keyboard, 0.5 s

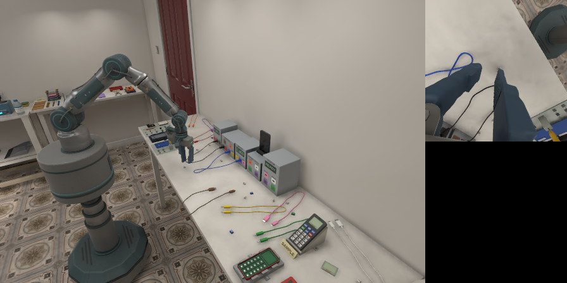R -193 720 1154, 0 100 0, -86 0 51, 30. Base. Camera 776, -2 47 88, 100 5 0

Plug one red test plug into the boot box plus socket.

> f32
